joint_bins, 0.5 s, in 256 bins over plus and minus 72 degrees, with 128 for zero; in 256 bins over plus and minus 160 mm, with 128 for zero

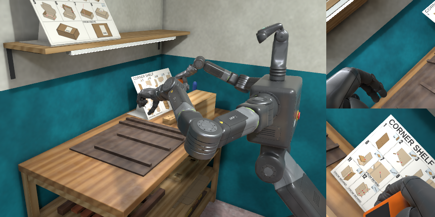R joints 74 47 -47 76 61 -72 9, 643 -344 194, 8 0 -100, 98 18 7, 34, tips -2 21 122, 22 67 125, 5 75 126, -13 67 122, -28 68 109. L joints 86 77 -68 126 59 -52 44, 497 270 272, 41 -11 -91, -88 23 -42, 38, tips 15 -20 124, 24 -73 125, 6 -73 125, -10 -40 66, -21 -39 60. Torso joints 262. Base. Camera -141 1244 689, 46 -82 -34, -86 -50 3

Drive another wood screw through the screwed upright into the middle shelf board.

127 128 128 128 128 129 128 52 128 128 128 128 128 128 128 128 128 128 128 128 128 128 128 128 128 128 128 128 128 128 102 128 128 128 128 128 128 128 128 128 128 128 128 128 128 128 128 128 128 128
